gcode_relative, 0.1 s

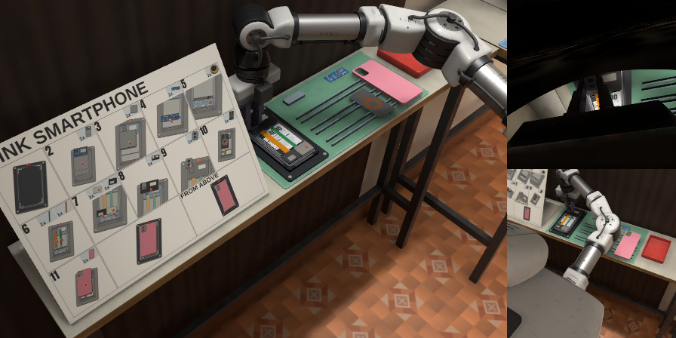R 770 301 34, 0 0 -100, 9 -100 0, 20. Base. Camera 95 782 783, 55 -40 -74, -58 -81 1

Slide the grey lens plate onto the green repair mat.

G91 G1 X0.0 Y-6.3 Z2.7 A0.0 B0.0 C0.0 S17.1
